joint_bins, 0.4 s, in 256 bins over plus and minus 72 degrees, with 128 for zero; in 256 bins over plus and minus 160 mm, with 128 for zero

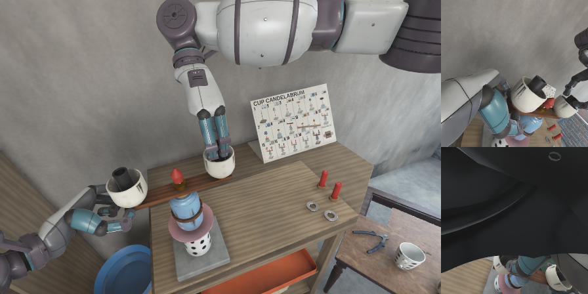R joints 112 22 -91 69 133 -106 -101, 692 -37 395, -4 -2 -100, -91 42 3, 34, tips 21 31 153, 34 85 154, 9 85 154. L joints 47 29 -9 88 93 -72 22, 749 166 291, -25 -89 -37, -96 27 -1, 19, tips 24 -30 134, 25 -85 136, 9 -55 78. Torso joints 534. Camera 374 142 652, 69 -41 -59, -57 -82 -10

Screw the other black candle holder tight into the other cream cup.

128 129 128 129 128 129 129 50 128 133 128 128 124 128 128 122 128 128 128 128 128 128 128 128 10 128 128 128 128 128 128 128 128 128 128
